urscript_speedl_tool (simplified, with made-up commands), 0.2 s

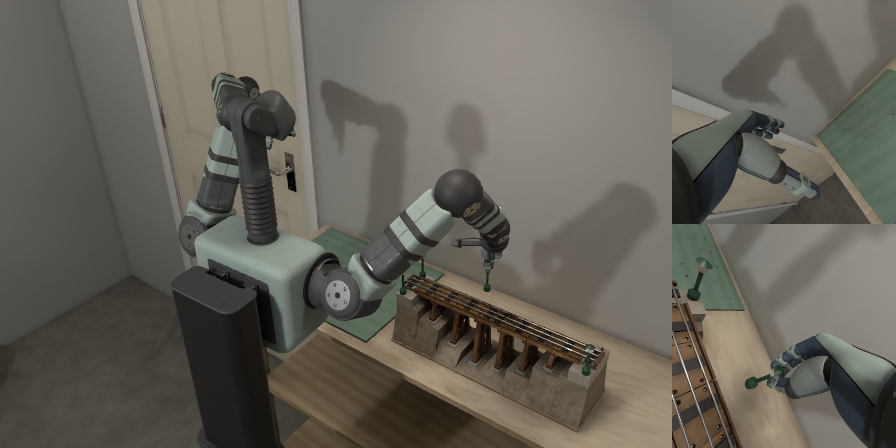R 324 1000 1394, 0 100 1, 28 -1 96, 7, tips 12 29 105, 20 48 106, 5 48 105, -9 36 47. L -201 783 1746, 0 100 0, -60 0 -80, 81, tips 13 10 103, 18 -89 104, 3 -89 105, -11 -90 102. Base. Camera 2092, -3 52 85, 100 6 0

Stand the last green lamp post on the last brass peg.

right: speedl(in_tool([-0.213, -0.113, -0.006, -0.01, -0.03, 0.30]), a=5)
right: rq_move(255)
right: set_thumb([0.000, 0.000, 0.000])
right: set_index([0.000, 0.000, 0.000])
right: set_middle([0.000, 0.000, 0.000])
right: set_ring([0.000, 0.000, 0.000])
left: speedl(in_tool([0.002, 0.001, -0.001, 0.00, 0.00, 0.00]), a=5)
left: rq_move(0)
left: set_thumb([0.000, 0.000, 0.000])
left: set_index([0.000, 0.000, 0.000])
left: set_middle([0.000, 0.000, 0.000])
left: set_ring([0.000, 0.000, 0.000])
set_base([0.000, 0.000, 0.00])
